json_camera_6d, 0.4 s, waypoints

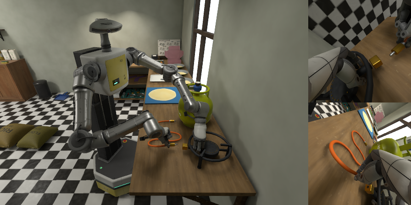R 84 250 931, 43 82 38, 15 -48 86, 0, tips 17 39 135, 18 61 137, 7 48 68, -11 47 60. L 244 264 909, 2 87 49, 16 -48 86, 38, tips 14 -24 134, 25 -78 135, 6 -78 136, -11 -44 72. Base. Camera 732, -3 -87 -49
{"right": {"position": [0.084, 0.250, 0.931], "rotation": [-0.891, 0.311, 0.330, 0.151, -0.482, 0.863], "gripper": 0.000, "thumb": [0.017, 0.039, 0.135], "index": [0.018, 0.061, 0.137], "middle": [0.007, 0.048, 0.068], "ring": [-0.011, 0.047, 0.060]}, "left": {"position": [0.244, 0.264, 0.909], "rotation": [-0.987, -0.060, 0.151, 0.161, -0.483, 0.861], "gripper": 0.038, "thumb": [0.014, -0.024, 0.134], "index": [0.025, -0.078, 0.135], "middle": [0.006, -0.078, 0.136], "ring": [-0.011, -0.044, 0.072]}, "base": [0.000, 0.000, 0.000]}

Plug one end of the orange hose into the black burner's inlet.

{"right": {"position": [0.091, 0.252, 0.933], "rotation": [-0.891, 0.308, 0.333, 0.155, -0.483, 0.862], "gripper": 0.000, "thumb": [0.025, 0.090, 0.104], "index": [0.029, 0.008, 0.101], "middle": [0.007, 0.048, 0.068], "ring": [-0.011, 0.046, 0.060]}, "left": {"position": [0.244, 0.264, 0.910], "rotation": [-0.987, -0.060, 0.151, 0.161, -0.483, 0.861], "gripper": 0.038, "thumb": [0.014, -0.024, 0.134], "index": [0.026, -0.078, 0.136], "middle": [0.006, -0.078, 0.136], "ring": [-0.011, -0.043, 0.071]}, "base": [0.000, 0.000, 0.000]}
